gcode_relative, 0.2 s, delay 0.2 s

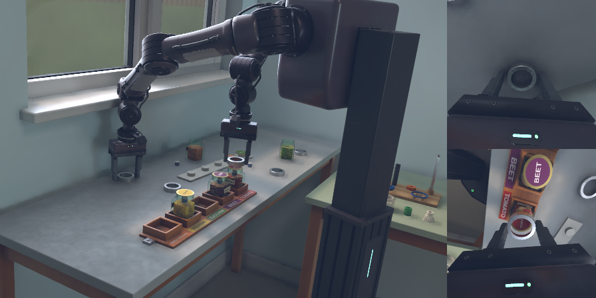R 310 54 935, 0 -1 -100, 78 62 0, 55. L 575 285 835, 2 1 -100, 17 98 1, 68. Base. Camera -722 1136 1421, 68 -67 -29, -68 -73 9

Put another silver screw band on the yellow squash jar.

T1 G91 G1 X0.0 Y0.0 Z0.0 A0.0 B0.0 C0.0 S45.2
T2 G91 G1 X0.6 Y-0.1 Z2.6 A0.0 B0.0 C0.0 S45.3
